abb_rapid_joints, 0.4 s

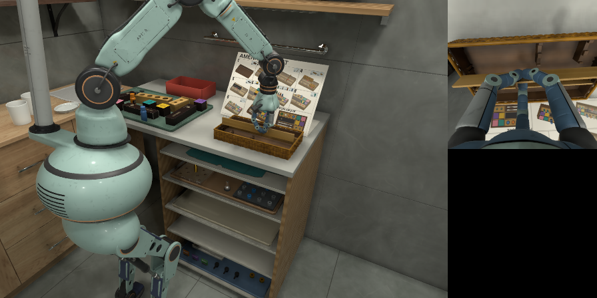R joints 46 35 95 12 46 -111, 361 -378 900, 3 3 -100, 56 83 5, 1, tips 0 -6 146, 6 3 146, -10 6 147. Torso joints 265. Base. Camera -613 -718 1390, 77 40 -50, 47 -88 2
MoveAbsJ [46.1,34.7,94.6,12.4,45.6,-110.7], vmax, fine, tool0;
g_MoveTo 0.7;
Set_thumb [0.0,-6.4,146.4];
Set_index [6.3,3.1,146.1];
Set_middle [-9.6,6.4,146.9];
Set_torso [265.1];
Set_base [0.0,0.0,0.0];

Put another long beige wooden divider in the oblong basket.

MoveAbsJ [46.3,35.3,94.4,13.1,45.1,-111.1], vmax, fine, tool0;
g_MoveTo 0.0;
Set_thumb [0.0,3.8,141.0];
Set_index [-6.0,-3.3,138.7];
Set_middle [5.1,-2.6,138.0];
